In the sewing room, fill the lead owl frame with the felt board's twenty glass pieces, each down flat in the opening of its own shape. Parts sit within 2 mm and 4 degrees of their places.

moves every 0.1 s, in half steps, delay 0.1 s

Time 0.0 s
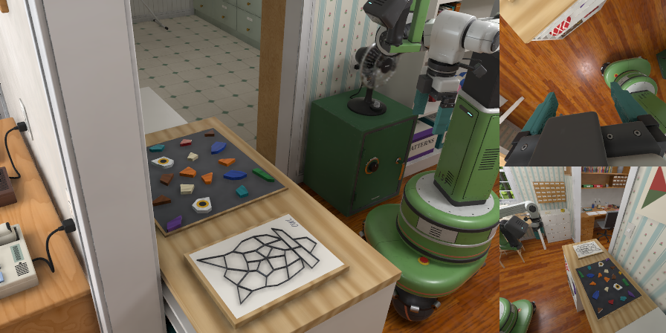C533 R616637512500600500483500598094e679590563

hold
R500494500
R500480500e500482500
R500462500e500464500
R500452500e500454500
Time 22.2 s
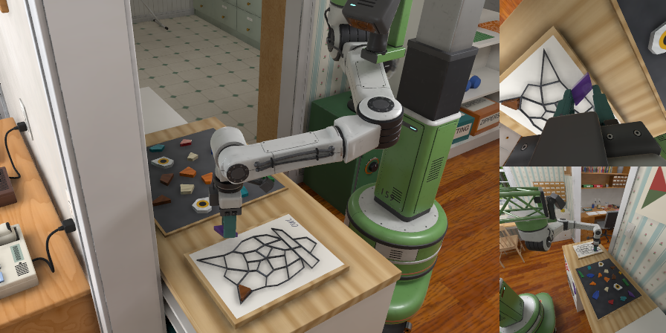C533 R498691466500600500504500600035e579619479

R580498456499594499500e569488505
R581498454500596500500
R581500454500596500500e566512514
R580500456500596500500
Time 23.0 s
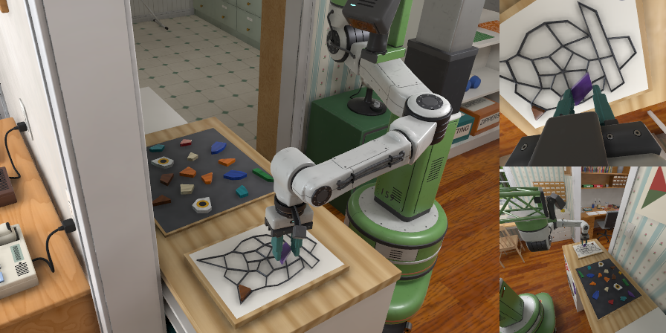C533 R530693448500600500598500521035e603620484

R526520486500532500500
R511514494500516500500
R504504499
hold
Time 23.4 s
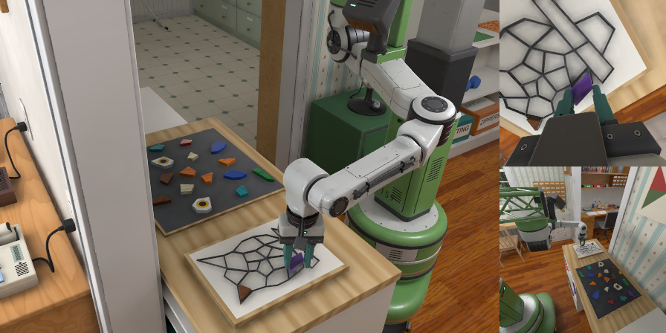C533 R534696446500600500600500505035e605621485

hold
R499506499e494496497
R497514500
R499516501
R501514501500500500510
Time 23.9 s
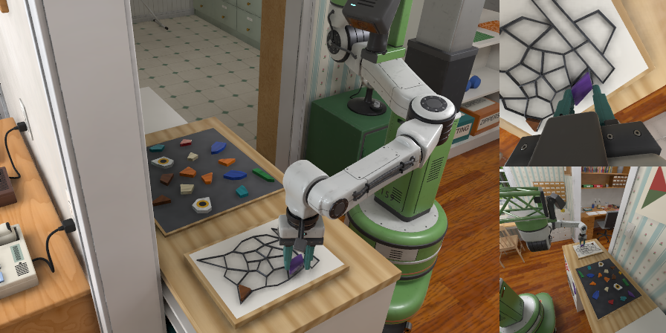C533 R534698446500600500600500505035e604622485

R501508499500500500506
R500504500
hold
hold
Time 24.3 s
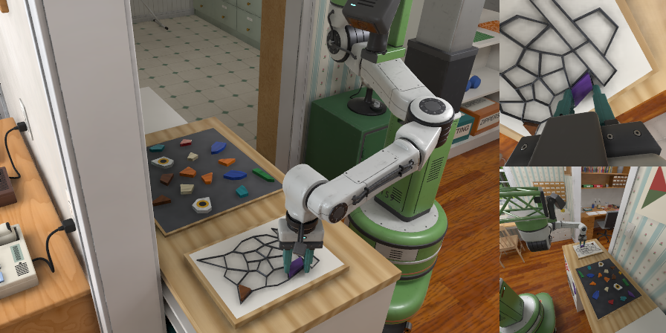C533 R534699446500600500600500505039e604622485

hold
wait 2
R500488500
R499476501
R494466511
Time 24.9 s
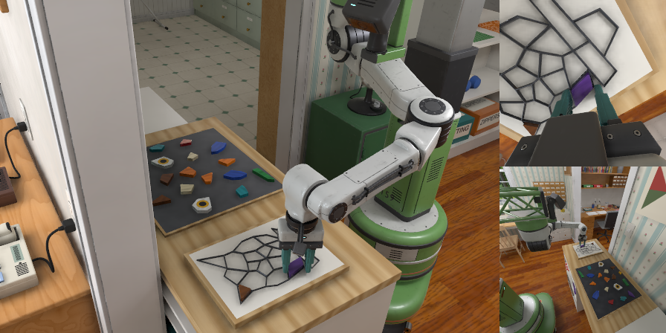C533 R534698446500600500600500505041e605621485

R486466525
R468472550
R452482572500502500500e485488493
R441490591e473492490
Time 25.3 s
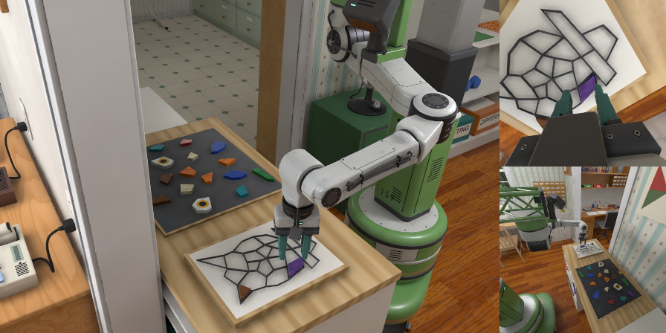C533 R529692454500600500600500505041e604618484

R434496604e463500488
R431500609e452510488
R431500609500502500500e444512488
R429500608e432512488
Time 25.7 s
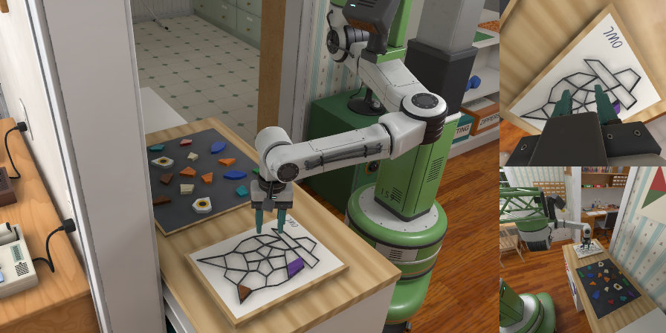C533 R515691475500600500600500504041e595619481

R431500609501502499500e424510488
R431500609e415510490
R431498609501502501500e410512496
R429498608e404514502
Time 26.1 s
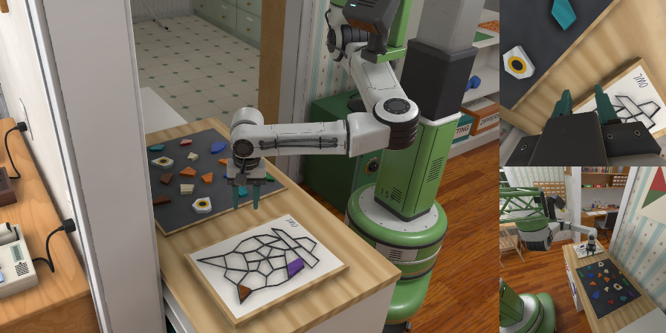C533 R500691499500600500600500503041e577621479

R429500608500502500500e395516507
R429502608500502500500e387516515
R432502608e392518521
R439508598500502500500e401518527
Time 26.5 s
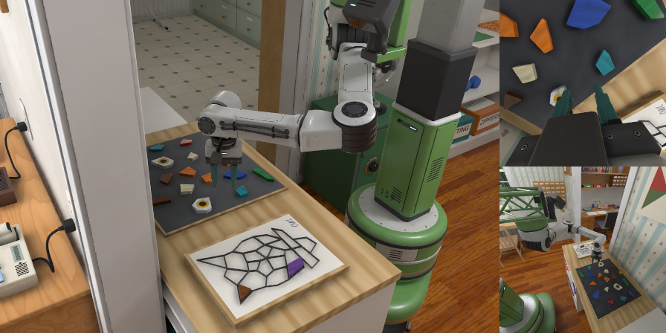C533 R487691519500600500600500502041e559624481

R447516583e415520530
R462524559e440518525
R477526536
R488516517
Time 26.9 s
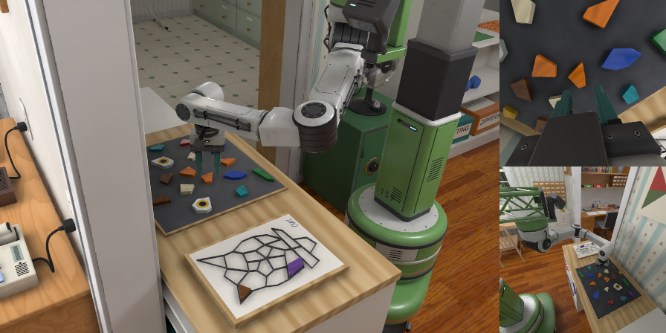C533 R475695537501600499600499501041e539629488

hold
R500500500
hold
R500502500
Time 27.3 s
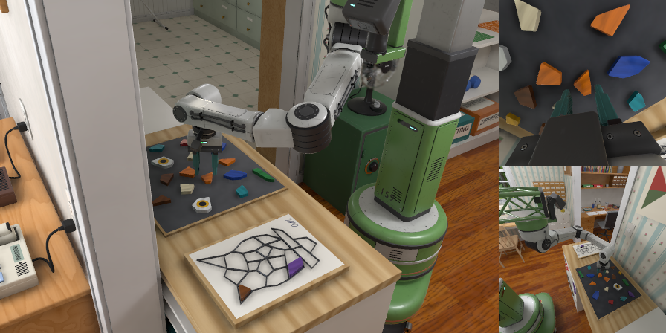C533 R474697539500600500600500501041e539629488

R500512500
R501524499500502500500
R501526499
R500520500
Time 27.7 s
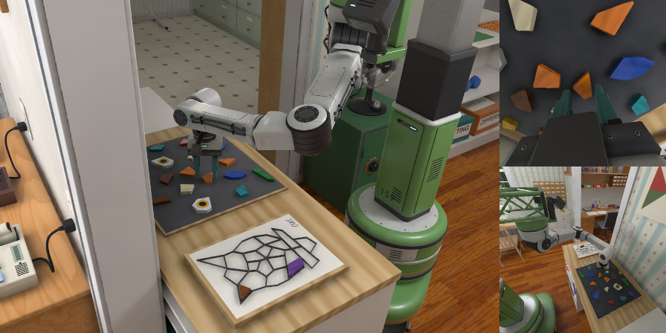C533 R474701538500600500600500500041e539631489

hold
hold
R500500500
R500500500500500500486
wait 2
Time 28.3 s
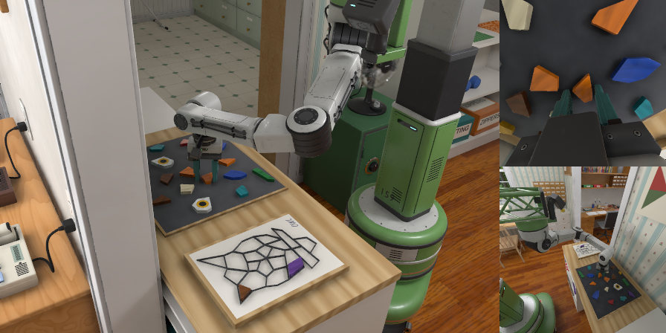C533 R474702538500600500600500500041e539632489

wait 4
R501500501500500500494
hold
hold
hold
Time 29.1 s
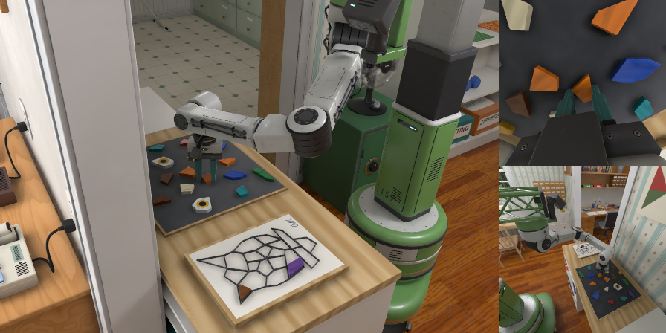C533 R474702538500600500600500500031e539632489

R500486500
R501470499500498500500
R507458490501490501500
R514454480500478500500
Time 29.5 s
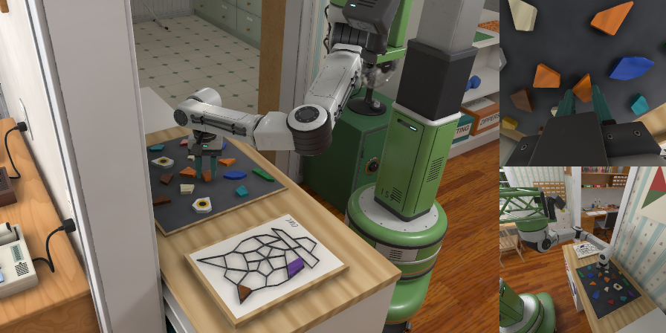C533 R475697538500600500600500503031e540630488

R527462462500456500500e541482479
R539474445500436500500
R552486430500420500500
R558496422501410499500
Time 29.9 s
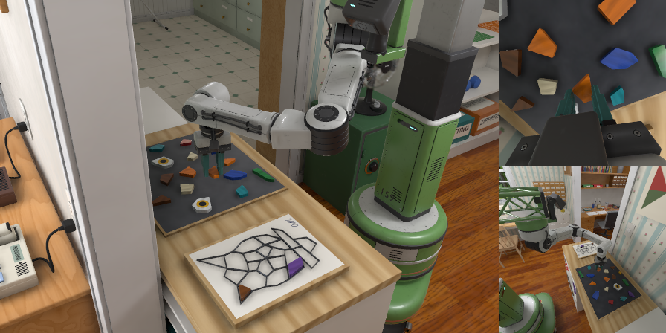C533 R483691527499600500589501545031e553629483

R560500419501406499500e598516489
R561500416499404499500e596512493
R562500417499404499500e593510498
R562500417500404500500e590512504
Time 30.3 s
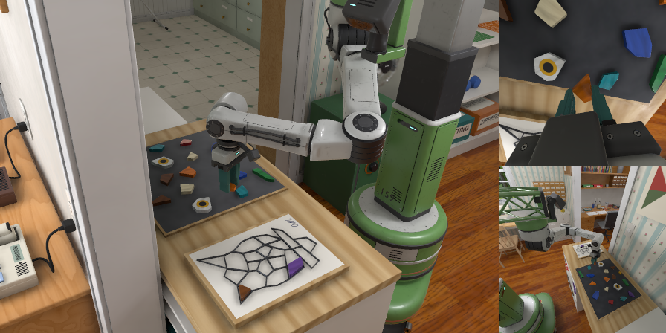C533 R494691511500600500547500588031e569631482

R560498419500404500500
R560498419500404500500
R561500416499404499500
R561500416499404499500e565512518
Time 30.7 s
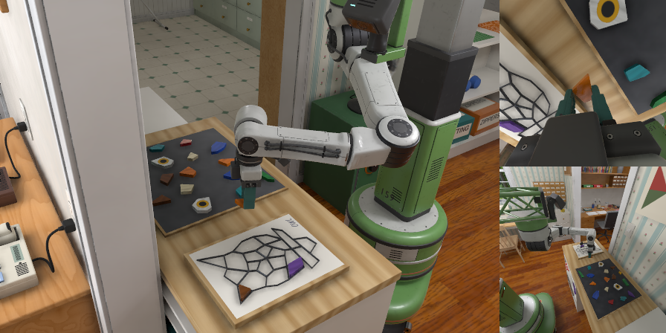C533 R509691492500600500469500595031e591636485

R560500419500406500500e559508518
R560500419500406500500e555510519
R562500417500404500500e546512519
R560500419500406500500e538512519
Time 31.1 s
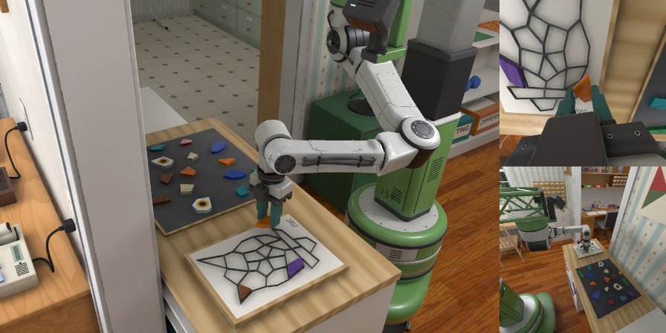C533 R522691474500600500415500552031e603638489

R553506426500414500500e529512516
R546514438499426499500
R533520454499448499500
R520520472500468500500
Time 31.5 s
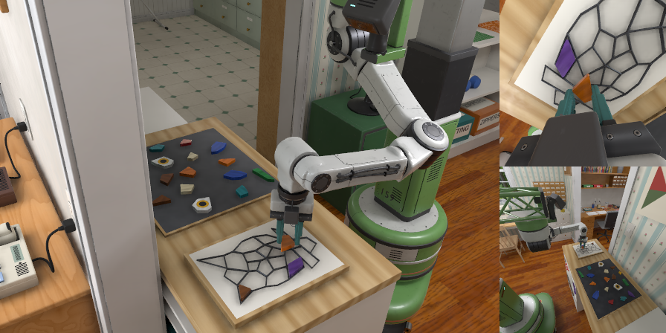C533 R531694461500600500400500501031e607641492

R510514487500484500500
hold
hold
R499498501
hold
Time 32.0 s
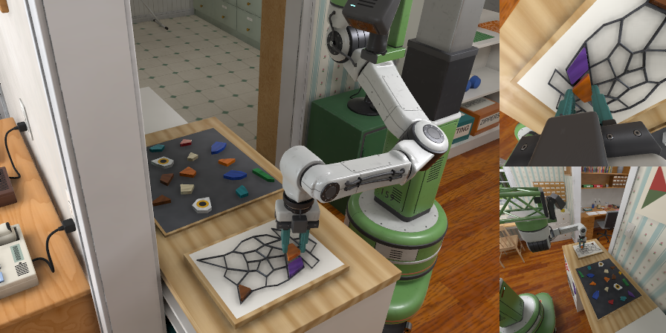C533 R533696459500600500400500494031e608642493

hold
hold
R499498501
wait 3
R501506501
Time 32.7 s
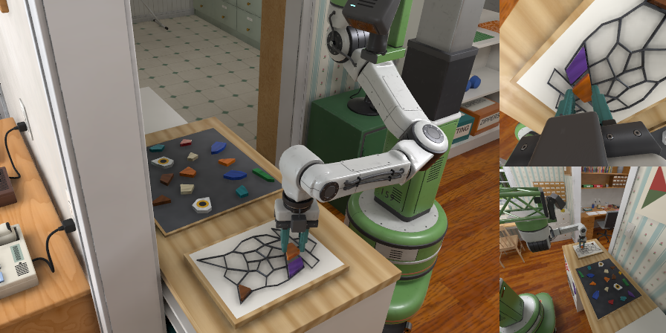C533 R532696459500600500400500494031e608642493

R501514501
R500518500
R500516500500500500510
R500510500500500500506
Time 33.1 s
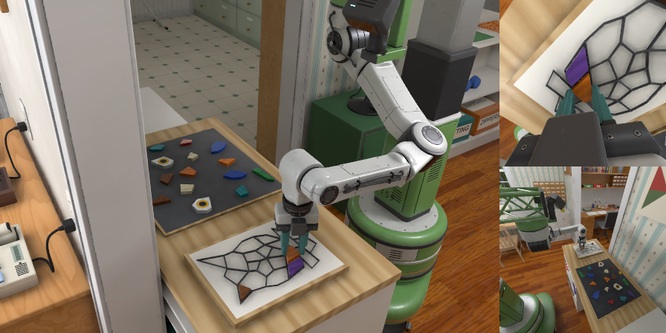C533 R533699459500600500400500494031e607644494

hold
hold
hold
hold
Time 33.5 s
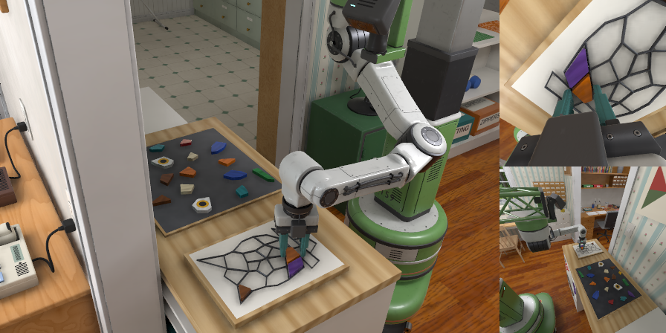C533 R533699459500600500400500494037e607644494

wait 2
R500488500
R500476503500502500515
R491466511
R480466525500506500500e493482490
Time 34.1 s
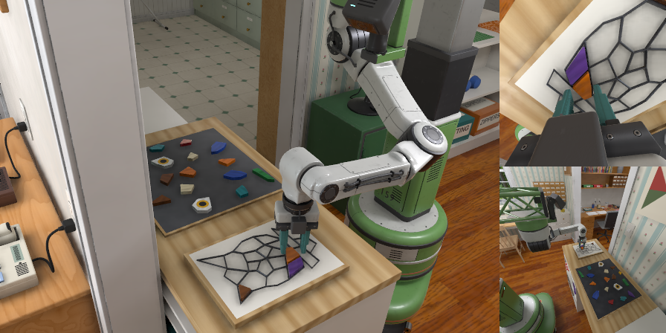C533 R532695460500600500400500494041e607643493

R461472546500510500500e483488488
R445482567500514500500e468498487
R428492587500518500500e454508487
R419496598500522500500e439512486
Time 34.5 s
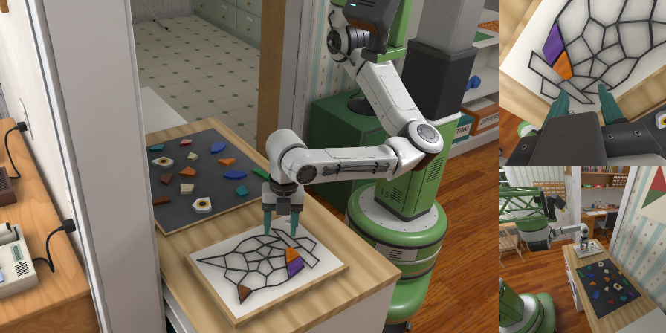C533 R521691473500600500400500505052e601642490

R417498604500522500500e428514486
R417500604500522500500e421494479
R417500604500522500500e413480476
R415500602500522500500e405488483
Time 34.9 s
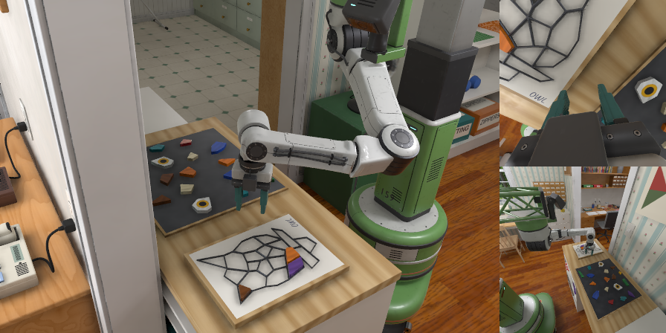C533 R503691495500600499402500521052e584641486

R415500605501522501500e395502496
R417500604501522501500e391506506
R415498602501522501500e387504513
R415498602500522500500e385504520
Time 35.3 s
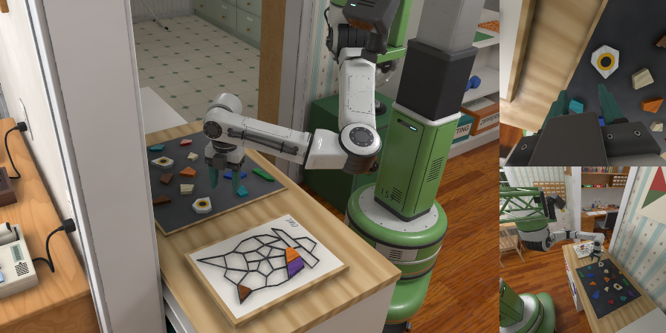C533 R485691517500600500407500537052e561641486

R417500604500522500500e382500528
R418502602500522500500e385500537
R425508592501520501500e399502543
R435516580501518501500e419506543
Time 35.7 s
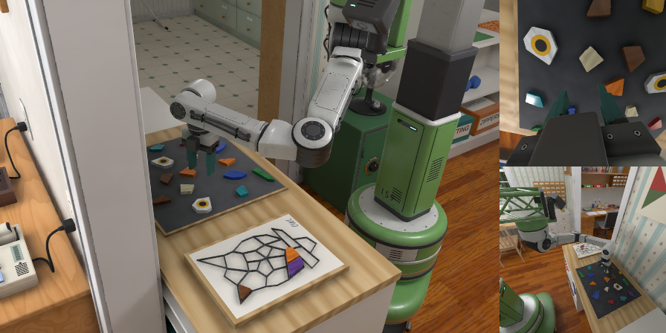C533 R469691536501600500413501549052e542641492

R454524556501514501500e444506535
R471526534
R488518514499502501500
R497506506
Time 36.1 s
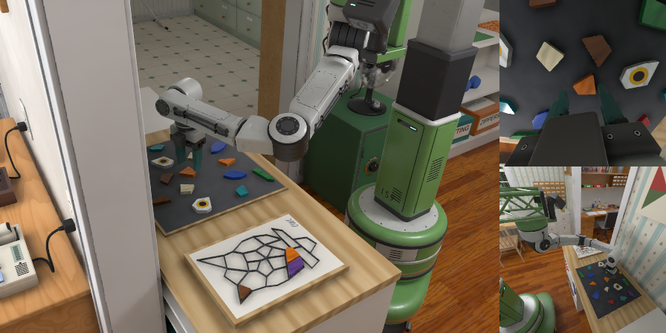C533 R461697547501600500417501556052e528643500

hold
hold
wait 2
R501500499
R500500497
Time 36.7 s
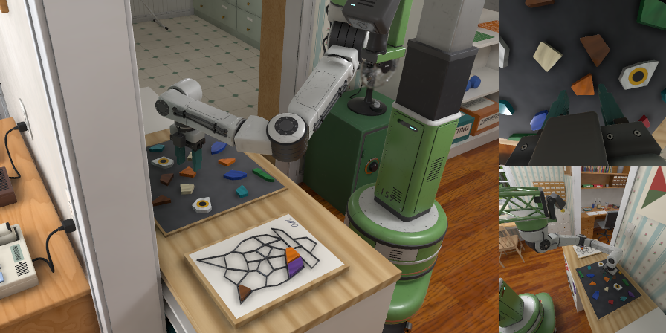C533 R460697547500600500417500556052e528643500

hold
hold
hold
R501512501
R501526501
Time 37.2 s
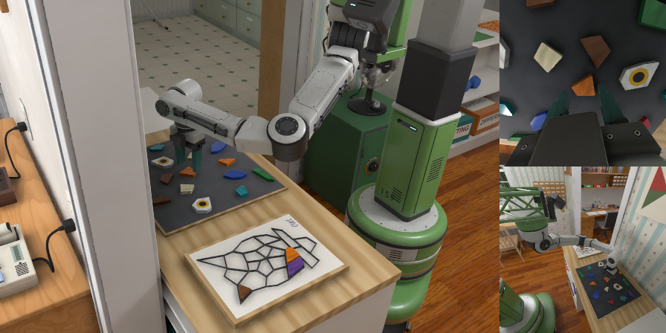C533 R460697546500600500417500556052e528643500

R501528501
R501520499
R501510499
hold
